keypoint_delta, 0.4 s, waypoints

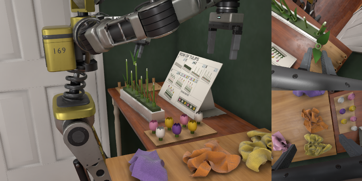R 265 154 837, -8 100 -3, -29 0 96, 110. L -2 290 1588, -28 92 -26, -68 0 73, 23. Base. Camera 546, -1 31 95, 100 4 0

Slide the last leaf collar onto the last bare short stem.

L509496412502500521456499547 B500500500
